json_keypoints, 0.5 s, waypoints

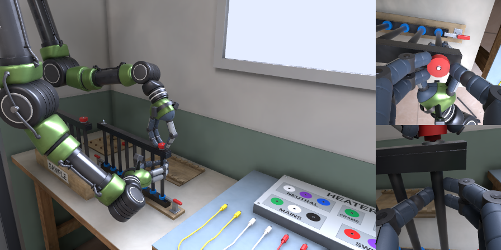R 448 -123 175, 82 57 0, 57 -82 0, 8, tips 0 -12 145, 12 12 145, -12 12 145. L 453 -120 253, 0 0 -100, 53 -85 0, 21, tips 0 22 145, 12 -17 146, -12 -17 146. Base. Camera 233 -933 619, 34 88 -34, 94 -34 3
{"right": {"points": [350.1, -192.3, 175.0, 440.4, -112.2, 175.1, 456.3, -134.7, 175.1], "thumb": [0.0, -12.2, 144.6], "index": [11.5, 12.5, 145.2], "middle": [-11.5, 12.5, 145.4]}, "left": {"points": [452.5, -120.0, 372.9, 463.5, -137.8, 253.0, 441.9, -102.8, 252.9], "thumb": [0.0, 21.5, 145.1], "index": [11.5, -16.8, 146.0], "middle": [-11.5, -16.7, 146.1]}, "base": [0.0, 0.0, 0.000]}

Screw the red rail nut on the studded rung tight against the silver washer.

{"right": {"points": [350.1, -192.3, 174.5, 442.6, -115.2, 174.5, 454.1, -131.6, 174.6], "thumb": [0.0, 9.6, 133.2], "index": [11.5, -5.6, 136.4], "middle": [-11.5, -6.5, 136.4]}, "left": {"points": [452.9, -120.8, 371.3, 456.6, -130.9, 251.3, 449.0, -110.8, 251.3], "thumb": [0.0, -1.7, 134.7], "index": [11.5, 2.7, 138.5], "middle": [-11.5, 2.5, 138.5]}, "base": [0.0, -0.1, 0.000]}
